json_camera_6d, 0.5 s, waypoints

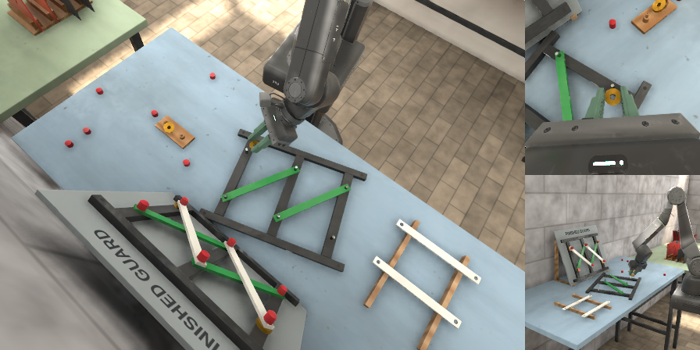R -20 -85 754, -63 45 64, -26 -89 38, 26. Camera 1564, 5 -40 -91
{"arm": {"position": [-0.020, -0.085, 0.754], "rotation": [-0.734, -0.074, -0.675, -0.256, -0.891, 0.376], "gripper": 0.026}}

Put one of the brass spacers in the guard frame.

{"arm": {"position": [-0.043, -0.074, 0.763], "rotation": [-0.737, -0.078, -0.671, -0.255, -0.888, 0.384], "gripper": 0.016}}
